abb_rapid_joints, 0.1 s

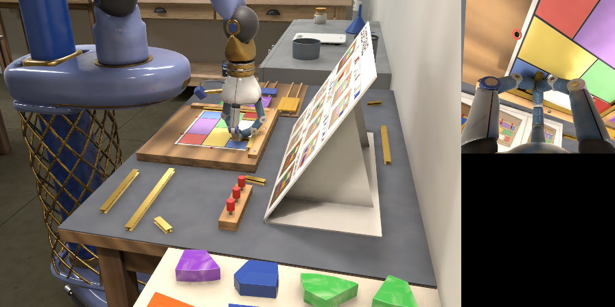R joints 39 40 14 111 -18 31 -101, 441 -196 22, -1 0 -100, 2 100 0, 4, tips 0 -16 133, 5 3 133, -7 4 133. Torso joints 585. Base. Camera 665 -1079 435, -24 86 -45, 97 26 -2
MoveAbsJ [38.5,40.3,14.1,111.4,-18.3,31.0,-100.8], vmax, fine, tool0;
g_MoveTo 3.9;
Set_thumb [0.0,-15.6,132.6];
Set_index [5.1,3.1,133.2];
Set_middle [-7.3,3.9,132.8];
Set_torso [584.6];
Set_base [0.0,0.0,0.0];

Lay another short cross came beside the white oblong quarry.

MoveAbsJ [38.6,40.5,14.1,111.3,-18.3,31.0,-100.8], vmax, fine, tool0;
g_MoveTo 0.0;
Set_thumb [0.0,-14.6,131.7];
Set_index [3.1,1.1,131.2];
Set_middle [-5.2,2.9,130.8];
Set_base [0.1,0.0,0.0];
